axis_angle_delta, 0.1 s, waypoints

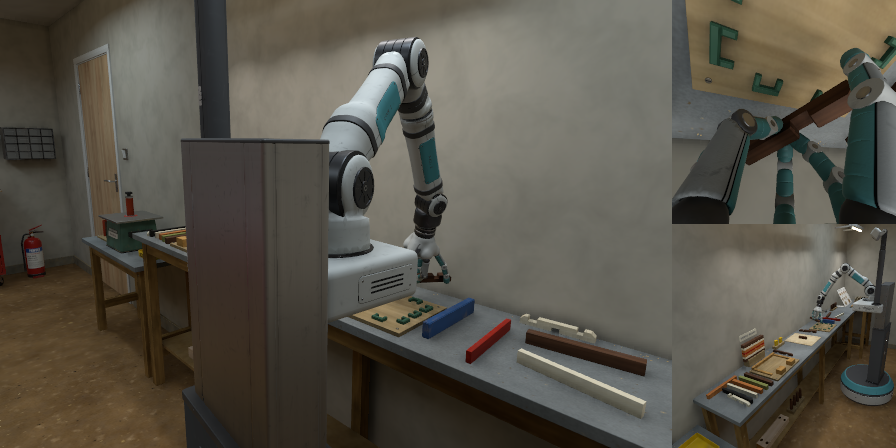R 586 244 86, 14 28 -95, 44 84 31, 13, tips 0 -16 146, 89 -29 145, 7 12 145, -7 12 145, -89 -29 145. Base. Camera -370 -537 484, 62 76 -19, 78 -63 1

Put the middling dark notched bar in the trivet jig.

position: -3.2 -0.2 0.4; rotation: -0.11 0.04 0.99 26.2; gripper: 0.0; thumb: 0.0 2.5 -1.8; index: 0.0 0.0 0.1; middle: -0.3 -1.9 -1.1; ring: 0.5 -1.9 -1.1; little: 0.0 0.0 0.0
base: 0.0 0.0 0.0
